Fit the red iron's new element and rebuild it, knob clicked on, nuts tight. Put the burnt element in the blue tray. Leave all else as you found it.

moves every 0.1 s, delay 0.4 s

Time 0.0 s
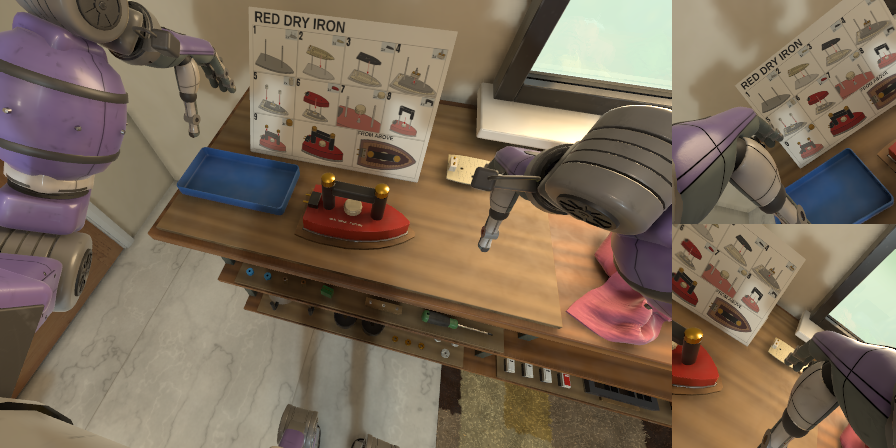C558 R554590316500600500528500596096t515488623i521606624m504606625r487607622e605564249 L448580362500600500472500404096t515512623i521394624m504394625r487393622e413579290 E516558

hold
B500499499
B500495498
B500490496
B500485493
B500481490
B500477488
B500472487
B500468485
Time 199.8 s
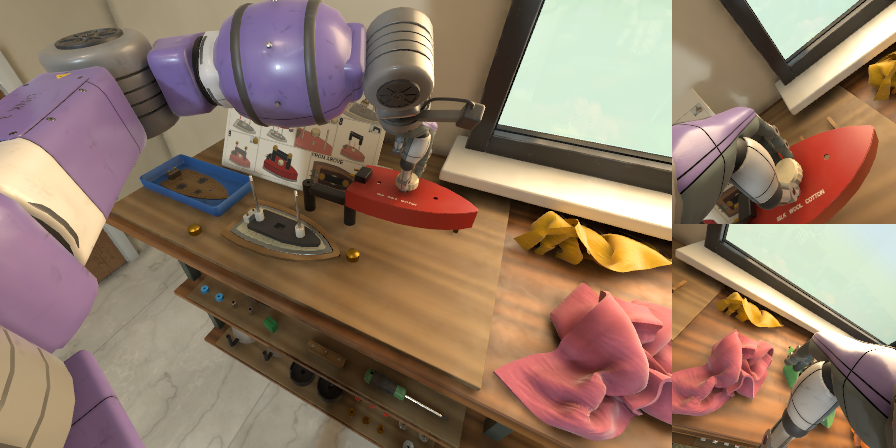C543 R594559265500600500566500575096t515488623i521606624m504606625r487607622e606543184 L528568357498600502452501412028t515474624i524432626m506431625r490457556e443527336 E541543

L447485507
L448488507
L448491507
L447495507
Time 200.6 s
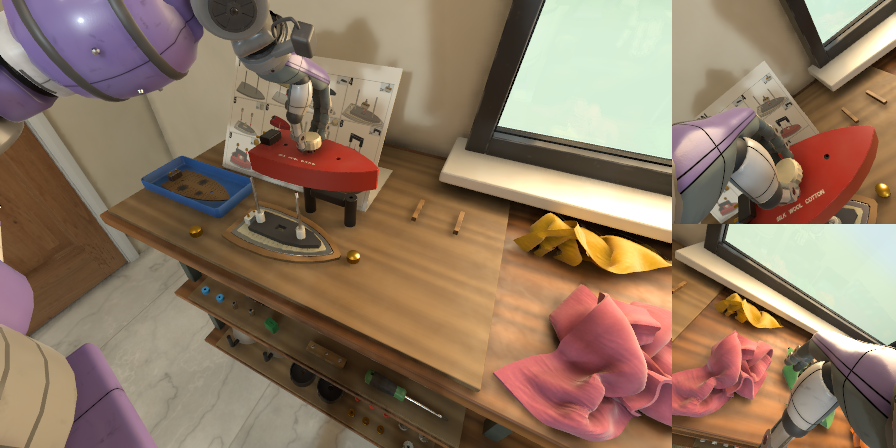C543 R594560265500600500566500575096t515488623i521606624m504606625r487607622e606543183 L487554363498600502452501412028t515474624i524432626m506431625r490457556e408527321 E541543

Le498504497
L500499500
hold
hold
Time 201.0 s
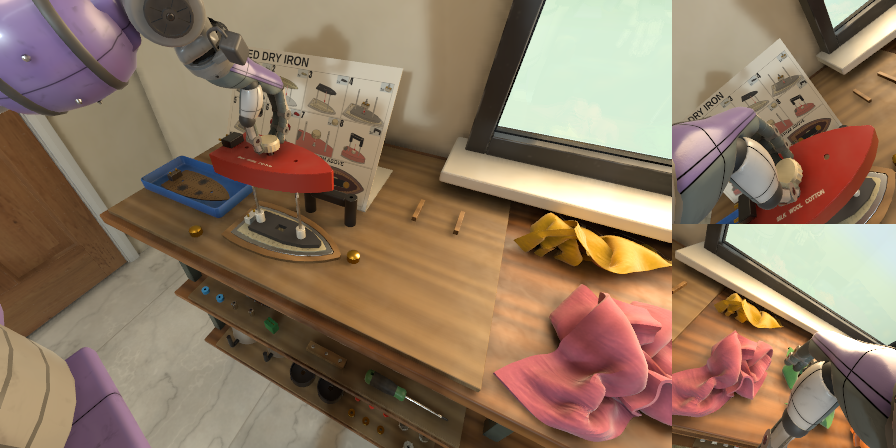C543 R594559265500600500566500575096t515488623i521606624m504606625r487607622e606542184 L472557365497600501452499412028t515474624i524432626m506431625r490457556e397528310 E541543

hold
L500512500501501500500
L500524500
L500529500501500500500
L500526500
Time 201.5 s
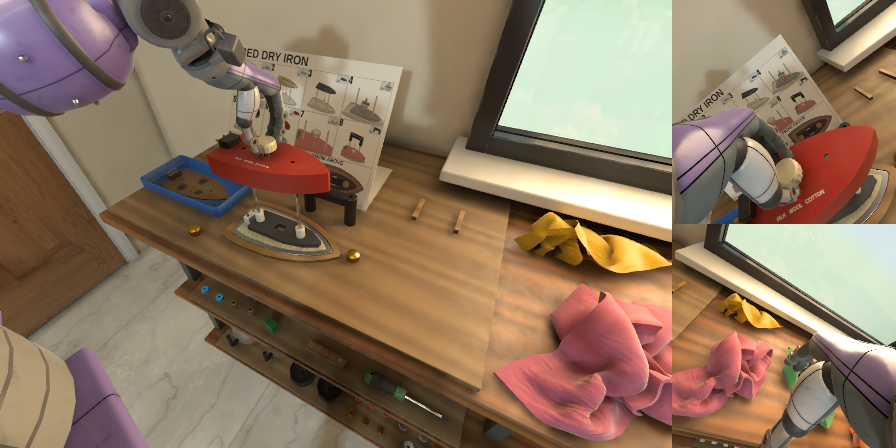C543 R594559265500600500566500575096t515488623i521606624m504606625r487607622e606543184 L471557365497600501453499412028t515474624i524432626m506431625r490457556e397528309 E541543

Re499500500 L500518499e498504497
L500510499
L500504500
L500506500500500500500
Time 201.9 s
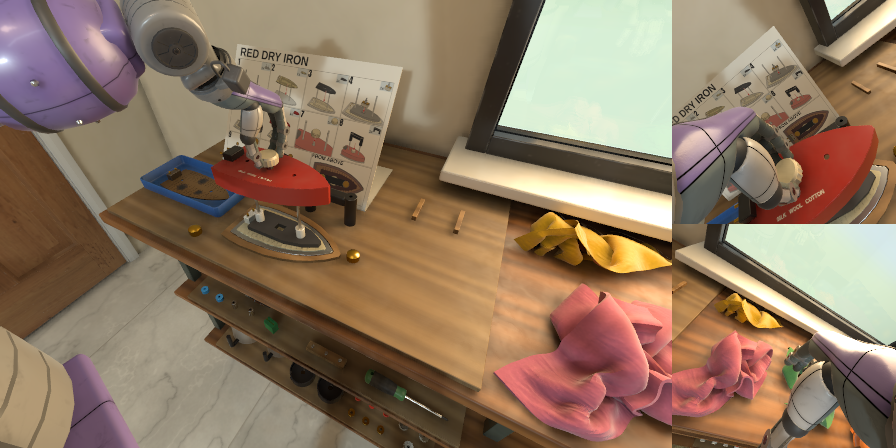C543 R594559265500600500566500575096t515488623i521606624m504606625r487607622e606543184 L471565365497600502452500412028t515474624i524432626m506431625r490457556e395528307 E541543

L500505500
L500505500
hold
L500501500
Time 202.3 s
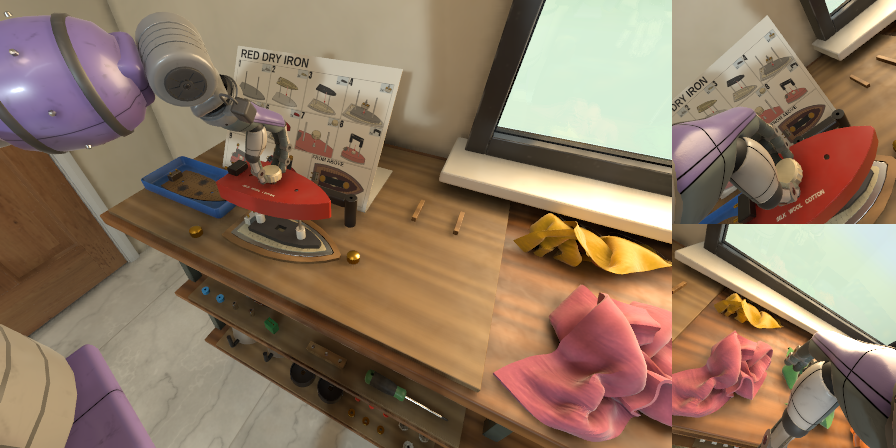C543 R594560265500600500566500575096t515488623i521606624m504606625r487607622e606543184 L471571365497600502452500412028t515474624i524432626m506431625r490457556e395530307 E541543

hold
hold
hold
L500505500
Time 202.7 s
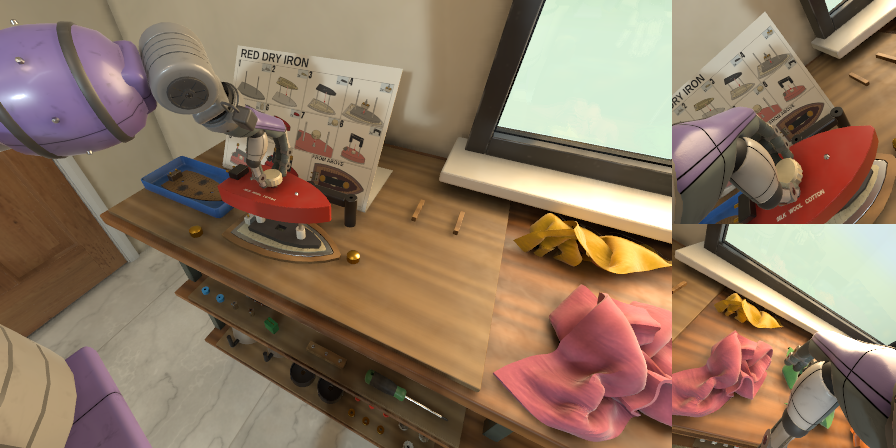C543 R594560265500600500566500575096t515488623i521606624m504606625r487607622e606543184 L471573365497600502452501412028t515474624i524432626m506431625r490457556e395530307 E541543

L500510499
L500509499
hold
L500500500
hold
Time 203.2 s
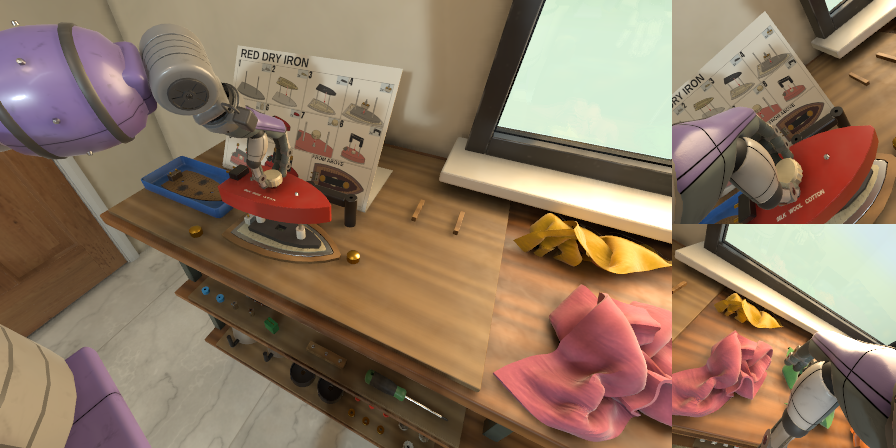C543 R594560265500600500566500575096t515488623i521606624m504606625r487607622e606543184 L471574365498600502452501412028t515474624i524432626m506431625r490457556e395530307 E541543

hold
hold
L500510500
L500521500
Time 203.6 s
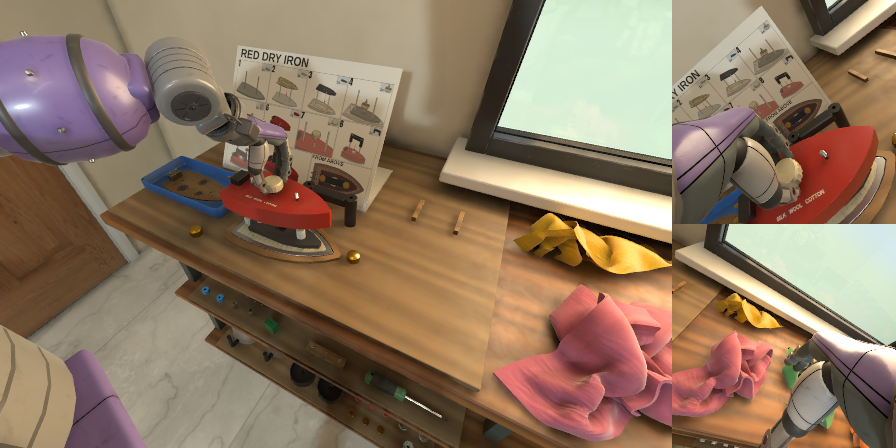C543 R594560265500600500566500575096t515488623i521606624m504606625r487607622e606543184 L471577365498600502452501412028t515474624i524432626m506431625r490457556e394530306 E541543

L500528500500499500500
L501526500501497500500
L501524499501496500500
L501520499500495501500
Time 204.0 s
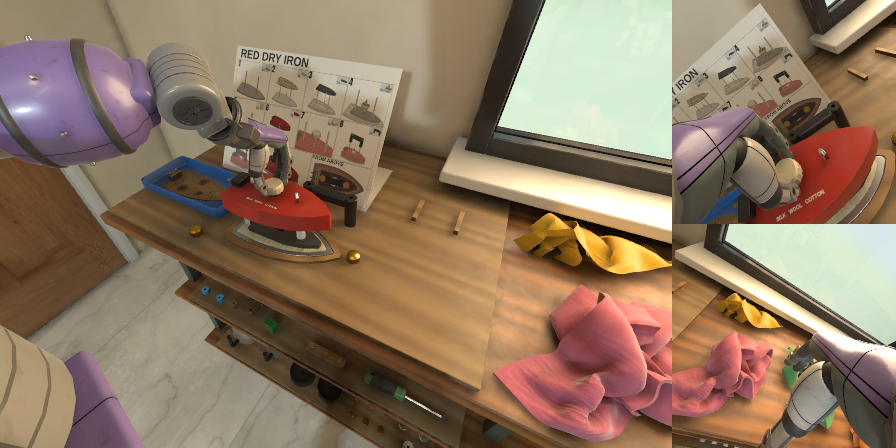C543 R594560265500600500566500575096t515488623i521606624m504606625r487607622e606543184 L471579365497600502452501412028t515474624i524432626m506431625r490457556e394530306 E541543

L501513500
L501507500
L500503500
L500502500
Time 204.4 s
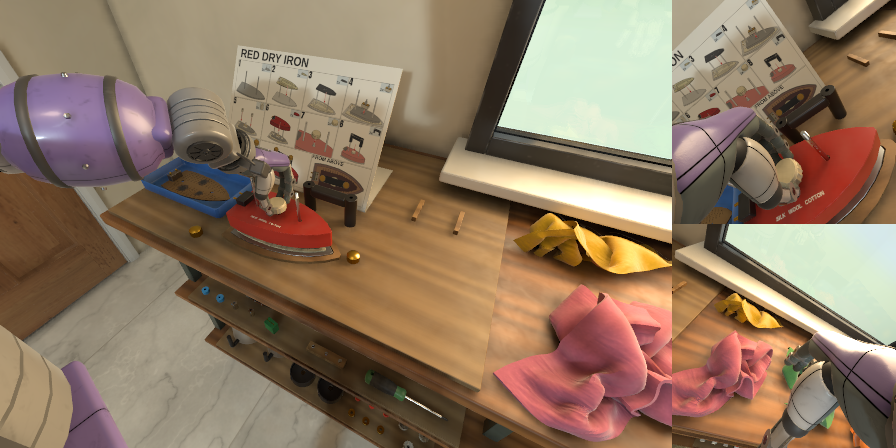C543 R594560265500600500566500575096t515488623i521606624m504606625r487607622e606543184 L472590365497600503456501410028t515474624i524432626m506431625r490457556e395530307 E541543

L500502500
L500503500
hold
Lt502475492
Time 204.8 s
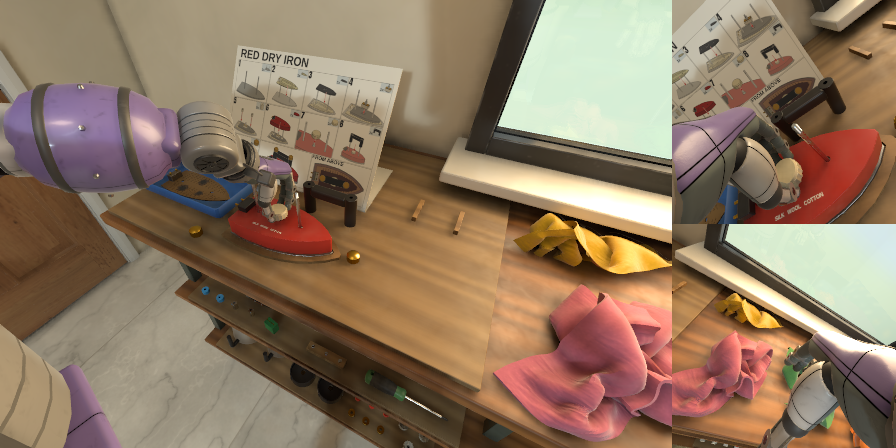C543 R594560265500600500566500575096t515488623i521606624m504606625r487607622e606543184 L472593365496600502458500409028t515474624i524432626m506431625r490457556e396531309 E541543

hold
hold
L500501500
L500502500t502481494i499511497m500509497
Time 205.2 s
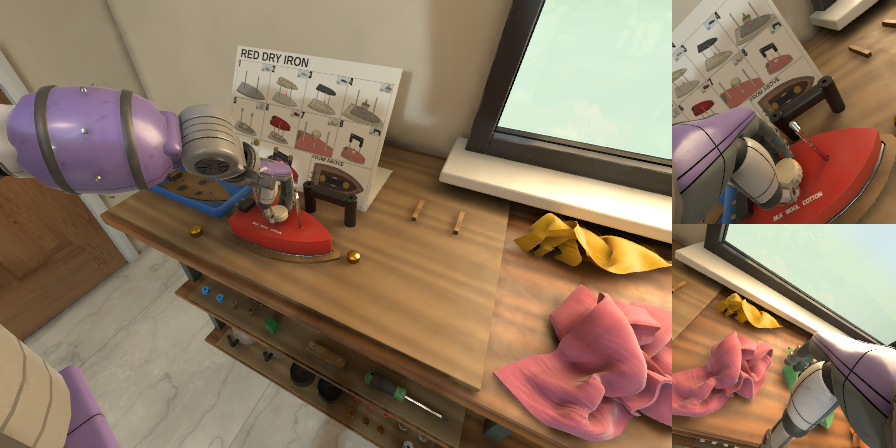C543 R594560265500600500566500575096t515488623i521606624m504606625r487607622e606543184 L472594365496600502458500409028t515474624i524432626m506431625r490457556e397531309 E541543

Lt500493499i500504499m500503499
Lt500501500i500499500m500499500
Lt500501500i499498500
Lt500501500i499498500m500498500
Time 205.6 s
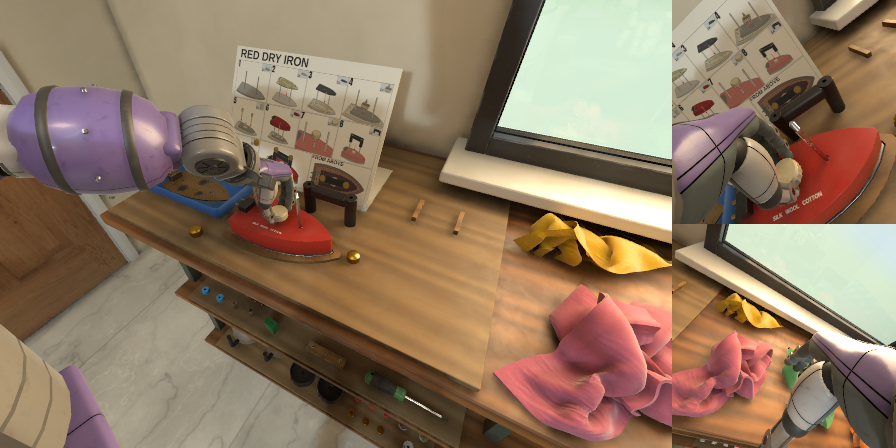C543 R594560265500600500566500575096t515488623i521606624m504606625r487607622e606543184 L472594365496600502458500409028t514474624i524432626m506431625r490457556e397531309 E541543

Lt500502500i500498500m500498500
Lt501505500i500494500m500494500r500501502
Lt501507500i500493500m500493500r500501505
Lm500496500r500501505
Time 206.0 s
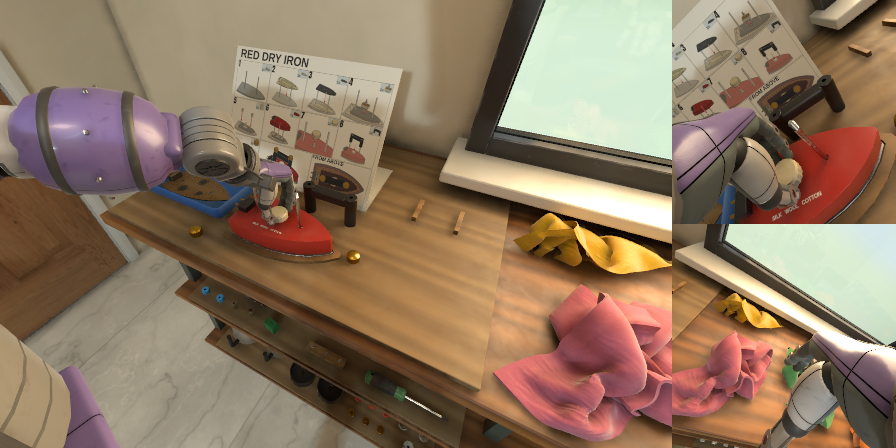C543 R594560265500600500566500575096t515488623i521606624m504606625r487607622e606543184 L472595365496600502458500409032t514477625i524430626m506429625r490457556e397531309 E541543

Lt500503500r500501505
Lr500501505
Lr500501505
hold
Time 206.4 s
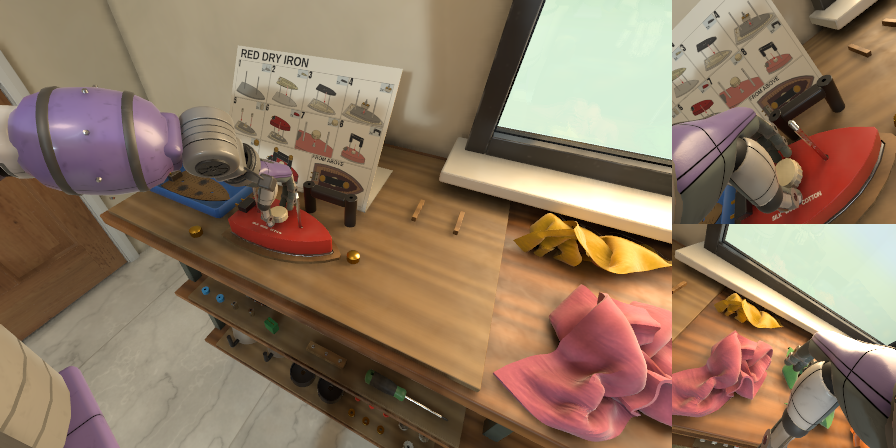C543 R594560265500600500566500575096t515488623i521606624m504606625r487607622e606543184 L472595365496600502458500409043t515482625i524424626m506423625r490458559e397531309 E541543

hold
L500489500t500494500i500506500m500505500
L501479501
L508476508m500505500
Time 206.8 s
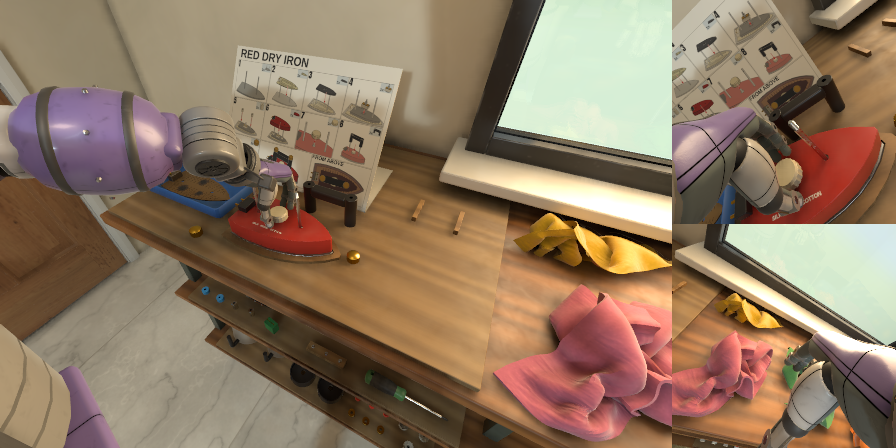C543 R594560265500600500566500575096t515488623i521606624m504606625r487607622e606543184 L472595365496600502458500409046t515484625i524423626m506423625r490459565e397531309 E541543

L516481516500501499500t501494499i500503499m500503499
L526484524499502499500t500499500i500501500m500501500
L533483528499502499500
L540484529499502499500i500499500
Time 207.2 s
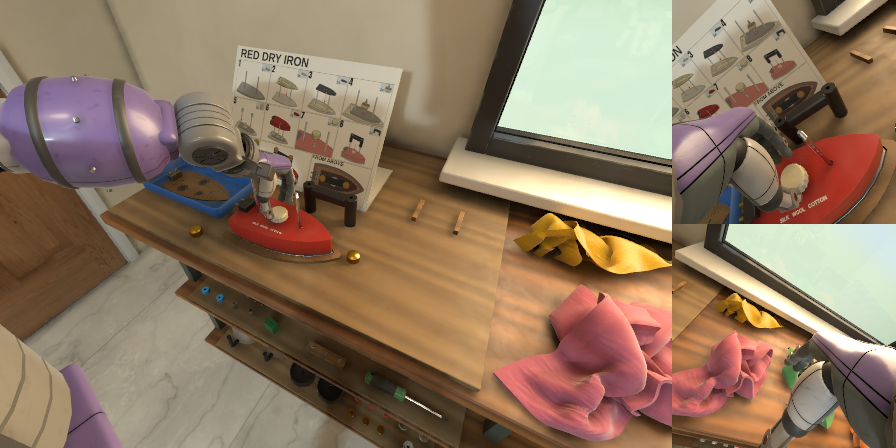C543 R594560265500600500566500575096t515488623i521606624m504606625r487607622e606543184 L472589366496600502458501409037t515479625i524428626m506427625r490459566e396530309 E541543

L540489525500502499500
L536498518500502499500
L529506510500502499500e523499516
L514514501
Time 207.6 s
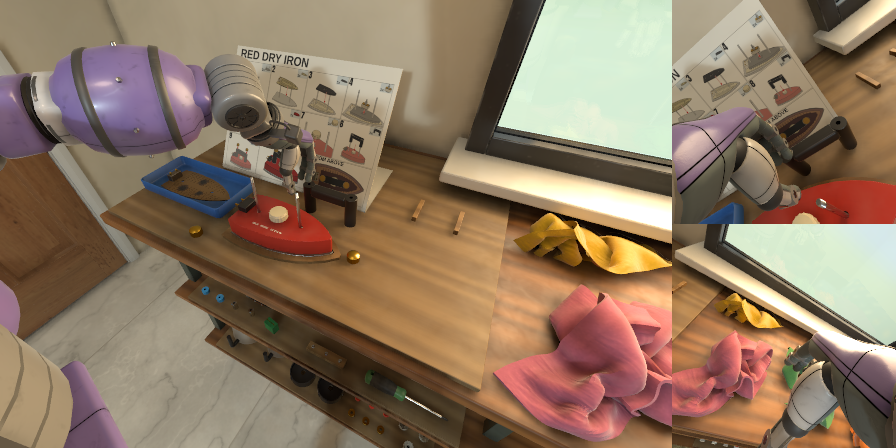C543 R594560265500600500566500575096t515488623i521606624m504606625r487607622e606543184 L484582375498600501456500410033t515477624i524429626m506429625r490459566e404530317 E541543

L503517495500501499500
L497513494
hold
hold
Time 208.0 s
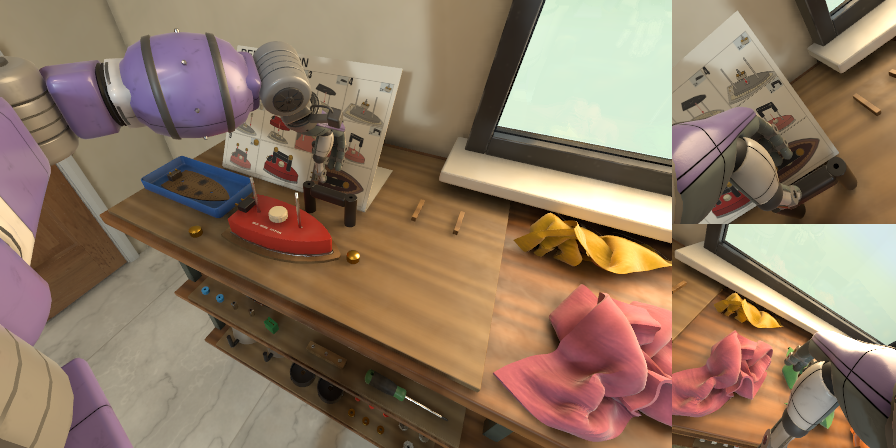C543 R594560265500600500566500575096t515488623i521606624m504606625r487607622e605543184 L497582381499600500453499412034t515478625i524429625m506429625r490459566e417530327 E541543

L500500500
L499502500
L499510500
L499519500500501500500t500496500i500502500m500503500
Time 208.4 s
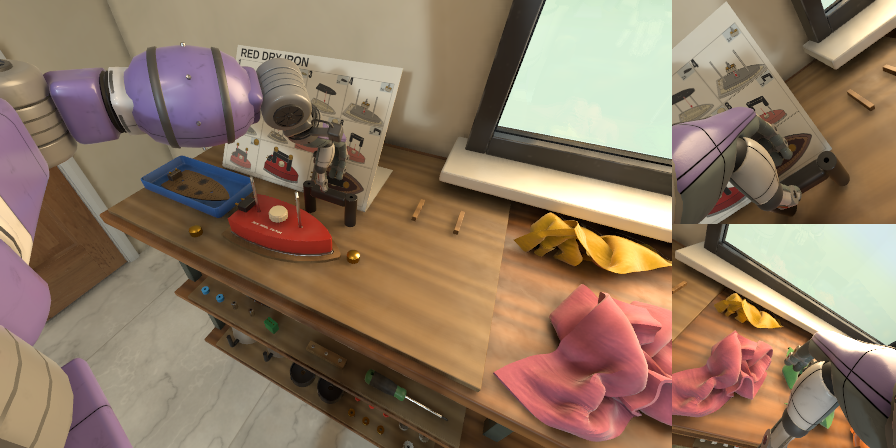C543 R594559265500600500566500575096t515488623i521606624m504606625r487607622e606543184 L497586380500600500453500412034t515478625i524429625m506429625r490459566e417531327 E541543

L499520500t500494500i500504500m500505500
L500516500i500504500m500505500
L500509500t500495500i500504500m500505500
Lt500495500i500504500m500505500
Lt500500499i500504500m500505500
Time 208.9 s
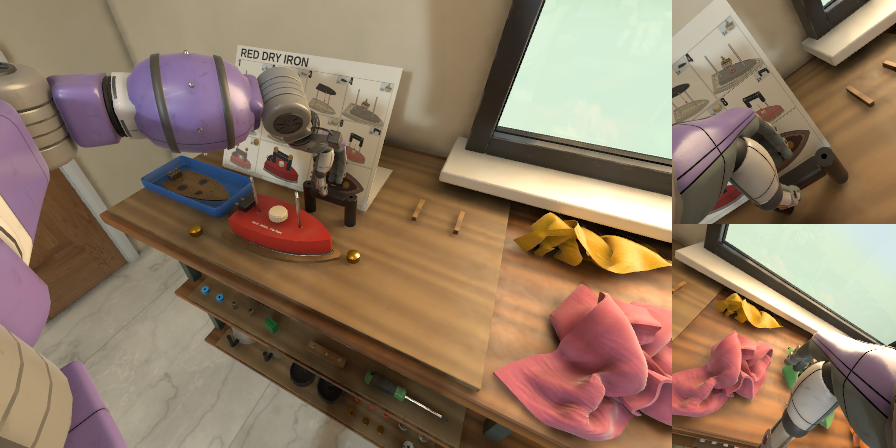C543 R594559265500600500566500575096t515488623i521606624m504606625r487607622e606543184 L497590380500600500452500412033t515477625i524429625m506429625r490459566e417531327 E541543

Lt500500499i500505500m500500499
Lt500493498i500501499m500503498
Lt501484497i499503499m500505498r500500498
Lt502477494i499506498m499509497r500500497
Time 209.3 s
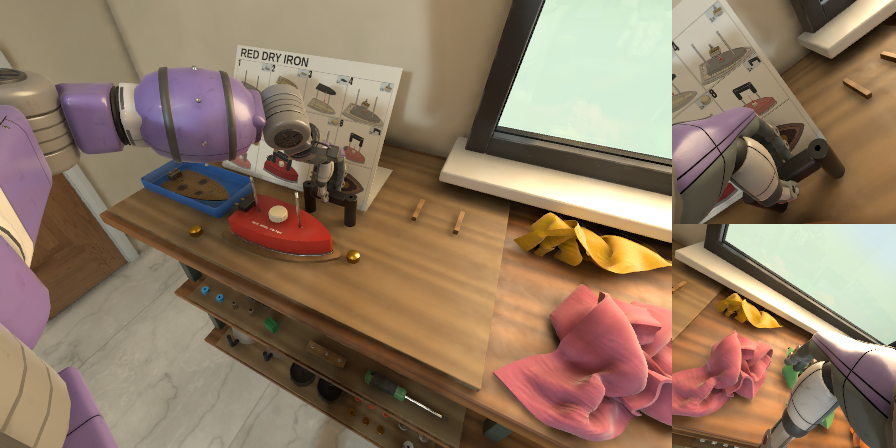C543 R594559265500600500566500575096t515488623i521606624m504606625r487607622e606543184 L497594380500600500452500412023t515472625i524434625m506435626r490459566e417532327 E541543

Lt502478493i499509497m499510496
Li499510497m499511496r500500497
Lt502481494r500500497
L500499500
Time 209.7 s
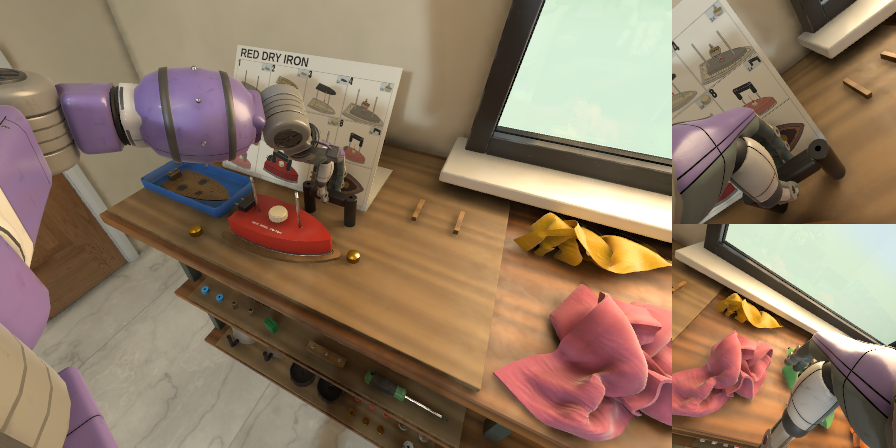C543 R594559265500600500566500575096t515488623i521606624m504606625r487607622e606543184 L497594380500600500452500412021t515471624i524435625m507435625r490459566e417532327 E541543

L500496500r500500497
L500490500
L499478499
L497467498r500499498
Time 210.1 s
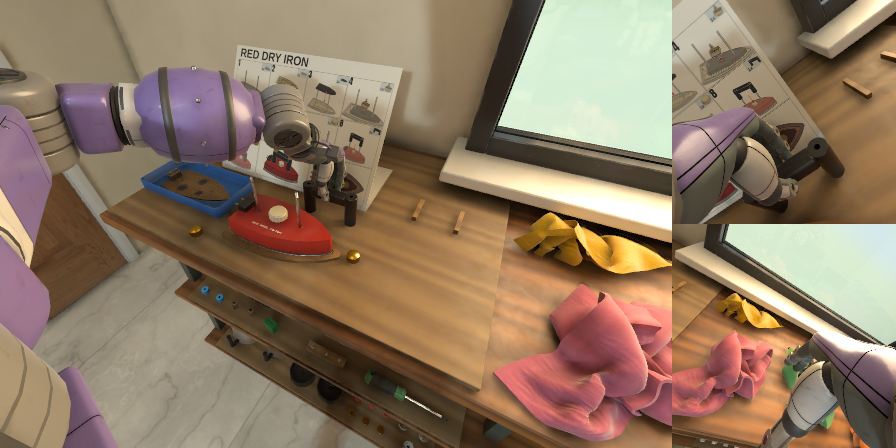C543 R594559265500600500566500575096t515488623i521606624m504606625r487607622e606543184 L497594380500600500452500412020t515470624i524435625m506435625r490459561e417532327 E541543

L492458495
L485455492
L479456488t501480493r500499498
L475459485
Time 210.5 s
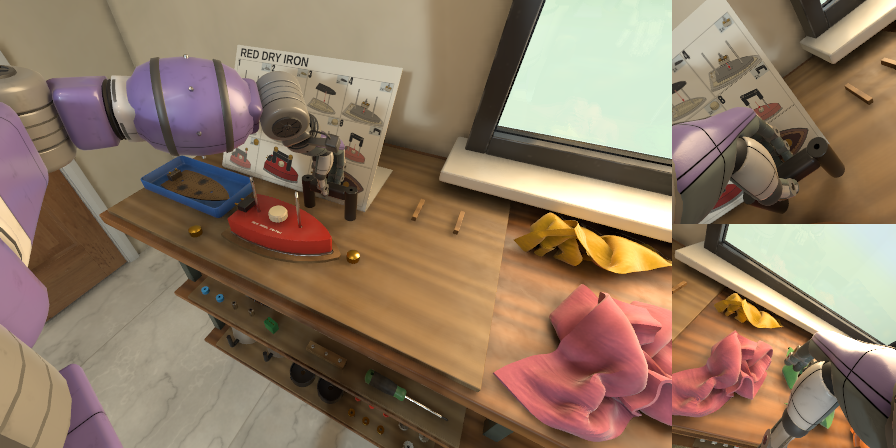C543 R594559265500600500566500575096t515488623i521606624m504606625r487607622e606543184 L496588380500600500452500412020t515470624i524435625m506435625r490459559e417532326 E541543

L472462483
L469465482
L467472481
L467480481
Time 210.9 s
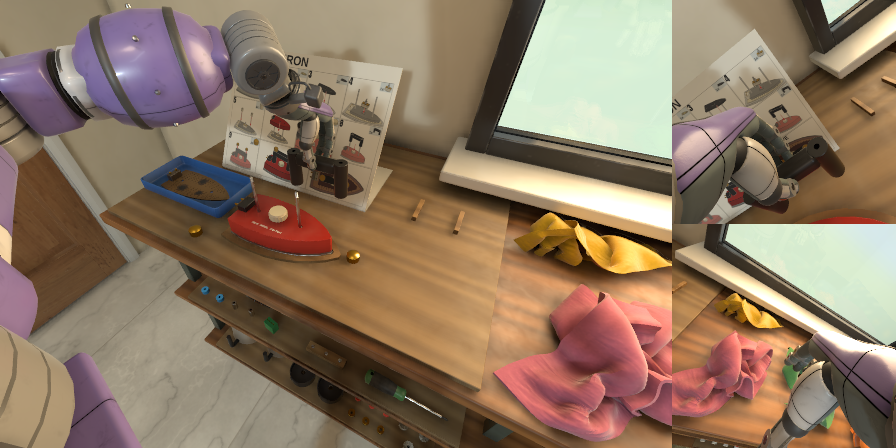C543 R594559265500600500566500575096t515488623i521606624m504606625r487607622e606543184 L490571376500600500452500412020t515470624i524435625m506435625r490458556e411529323 E541543

L476493486
L486505492e489505488
Re500497499 L494508497e495505494
hold
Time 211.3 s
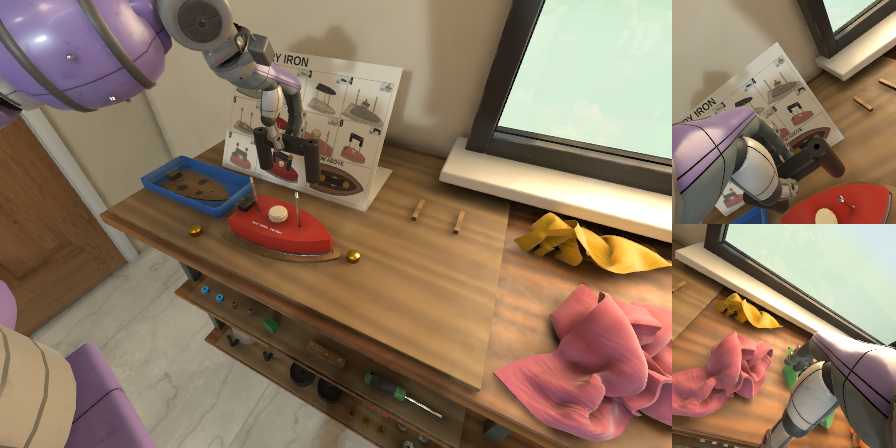C543 R594559265500600500566500575096t515488623i521606624m504606625r487607622e606543184 L477557369500600500452500412020t515470624i524435625m506435625r490458556e401528315 E541543

hold
hold
L500504500501500501500
L500508499501501501500
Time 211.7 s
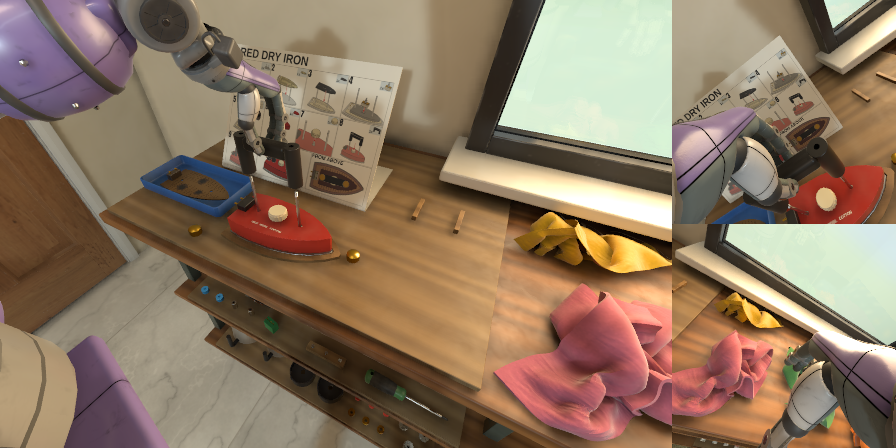C543 R594559265500600500566500575096t515488623i521606624m504606625r487607622e606543184 L471558365500600500452500412020t515470624i524435625m506435625r490458556e396530308 E541543

L500508499501501501500
L500505500
L500504500
L500504500
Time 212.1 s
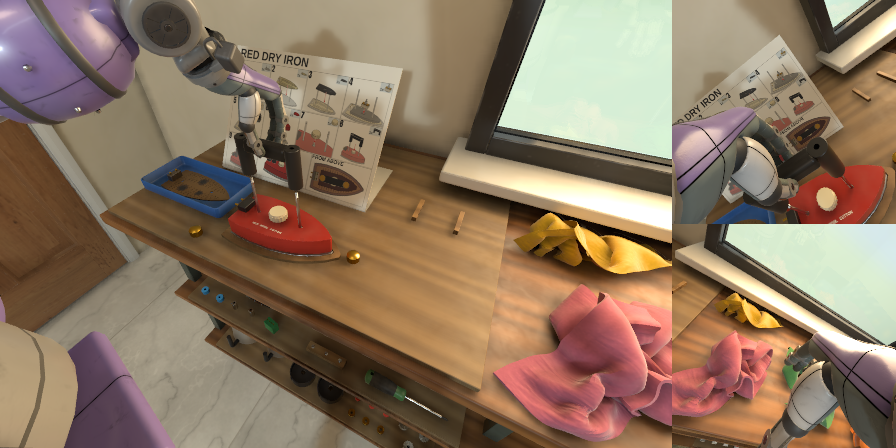C543 R594560265500600500566500575096t515488623i521606624m504606625r487607622e606543184 L471560366499600501452500412020t515470624i524435625m506435625r490458556e396530308 E541543

L500505500
L500505500
hold
L500501500
